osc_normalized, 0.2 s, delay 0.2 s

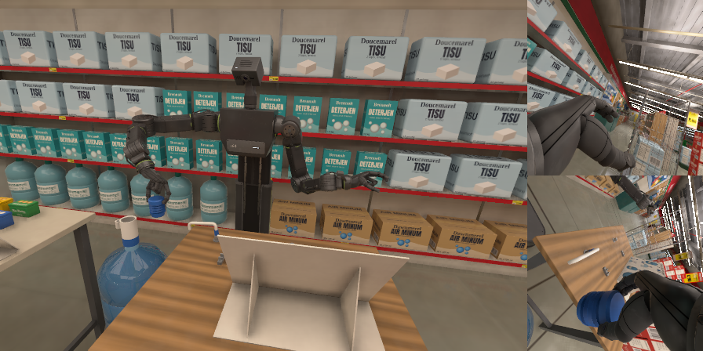R 539 -229 193, 42 3 -91, -11 99 -2, 48, tips 13 11 105, 20 70 105, 5 71 105, -9 35 47, -18 35 43. L 308 601 272, 52 84 -17, 70 -53 -48, 60, tips 13 -3 105, 20 -76 105, 6 -76 106, -8 -34 55, -17 -32 50. Base. Camera 1291 301 574, -94 -16 -30, -19 98 5

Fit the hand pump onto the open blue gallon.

[-0.032, -0.268, -0.011, 0.000, 0.000, 0.000, 0.18, 0.000, 0.000, 0.000, 0.000, 0.000, 0.000, 0.000, 0.000, 0.000, 0.000, 0.000, 0.000, 0.000, 0.000, 0.000, 0.000, -0.002, 0.001, 0.000, 0.000, 0.000, -0.49, 0.000, 0.000, 0.000, 0.000, 0.000, 0.000, 0.000, 0.000, 0.000, 0.000, 0.000, 0.000, 0.000, 0.000, 0.000, 0.000, 0.000, 0.000]
